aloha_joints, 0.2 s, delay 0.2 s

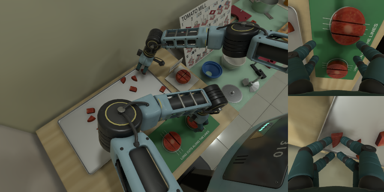R joints 67 15 -89 47 -101 58 95, 612 -105 888, 17 17 -97, -47 88 7, 15, tips 19 -15 131, 19 16 131, -19 9 129, -19 -10 129. L joints 76 -3 -111 105 -108 77 -60, 246 -73 926, 0 5 -100, -99 -12 0, 80, tips 18 48 131, 19 -48 131, -19 -47 131, -19 48 131. Torso joints 825. Base. Camera 247 207 1554, 31 -29 -90, -64 -76 2
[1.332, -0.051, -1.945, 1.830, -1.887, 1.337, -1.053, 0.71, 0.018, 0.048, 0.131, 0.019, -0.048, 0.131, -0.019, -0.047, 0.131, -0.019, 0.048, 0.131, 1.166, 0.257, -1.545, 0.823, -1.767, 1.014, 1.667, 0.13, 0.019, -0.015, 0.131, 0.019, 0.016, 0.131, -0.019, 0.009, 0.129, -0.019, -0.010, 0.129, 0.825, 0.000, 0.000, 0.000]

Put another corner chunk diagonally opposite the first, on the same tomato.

[1.381, 0.250, -1.929, 1.912, -1.877, 1.315, -0.888, 0.71, 0.018, 0.048, 0.131, 0.019, -0.048, 0.131, -0.019, -0.048, 0.131, -0.019, 0.047, 0.131, 1.260, 0.520, -1.597, 1.367, -1.799, 1.168, 1.555, 0.00, 0.019, -0.011, 0.129, 0.019, 0.010, 0.129, -0.019, 0.009, 0.129, -0.019, -0.010, 0.129, 0.825, 0.000, 0.000, 0.000]
